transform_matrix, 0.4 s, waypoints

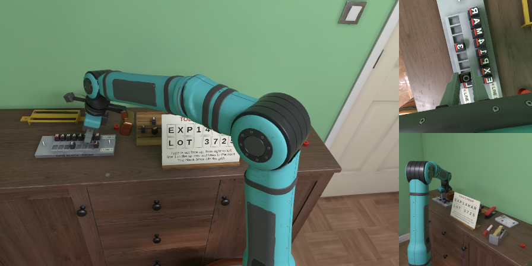R 501 578 70, 1 32 -95, 99 10 4, 21. Camera -249 284 745, 76 -9 -64, -4 -99 9
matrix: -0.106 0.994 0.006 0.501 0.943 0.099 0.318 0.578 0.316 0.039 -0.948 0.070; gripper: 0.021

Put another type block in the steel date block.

matrix: -0.107 0.994 0.006 0.501 0.943 0.100 0.317 0.578 0.315 0.039 -0.948 0.065; gripper: 0.000
